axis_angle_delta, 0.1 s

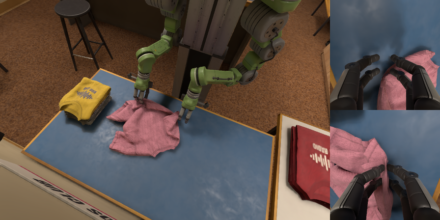R 305 -205 852, 32 0 -95, -95 0 -32, 0, tips 18 -6 148, 18 10 147, -18 6 148, -18 -11 147. L 307 57 855, 31 0 -95, 95 0 31, 25, tips 19 20 147, 18 -21 147, -18 -21 147, -18 21 147. Base. Camera 763 94 1615, -51 -17 -85, -40 91 6

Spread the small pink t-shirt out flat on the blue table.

right position: 0.0 0.0 0.0; gripper: 0.0; thumb: 0.0 3.0 -1.9; index: 0.0 -4.2 -2.8; middle: 0.0 -4.0 -2.9; ring: 0.0 3.9 -2.7
left position: 0.0 0.0 0.2; rotation: 0.06 0.42 -0.90 0.8; gripper: 2.5; thumb: 0.0 0.0 0.0; index: 0.0 0.0 0.0; middle: 0.0 0.0 0.0; ring: 0.0 0.0 0.0
base: 0.0 0.0 0.0
